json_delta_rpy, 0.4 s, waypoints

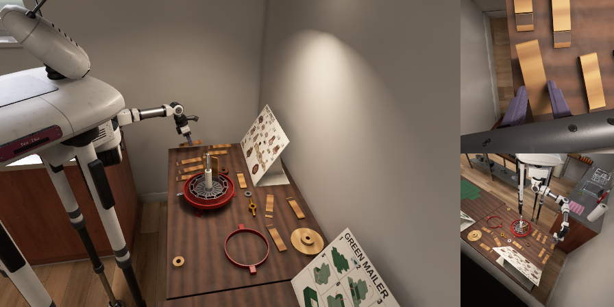R 825 138 850, 18 -21 -96, -59 -81 6, 32. Base. Camera -186 -852 1730, 68 47 -57, 58 -82 2

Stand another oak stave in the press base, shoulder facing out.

{"arm": {"position": {"x": -60.0, "y": -61.3, "z": 63.0}, "rotation": {"roll": -16.9, "pitch": 24.8, "yaw": 21.0}, "grip": 0.00}}
